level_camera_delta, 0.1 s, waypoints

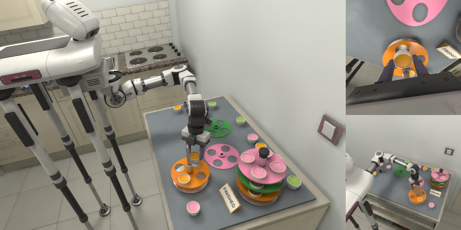R 19 690 657, -10 98 -16, 86 0 -52, 49. Base. Camera 808, -7 58 81, 99 11 0

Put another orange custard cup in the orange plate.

R500508500499500500490 B500500500
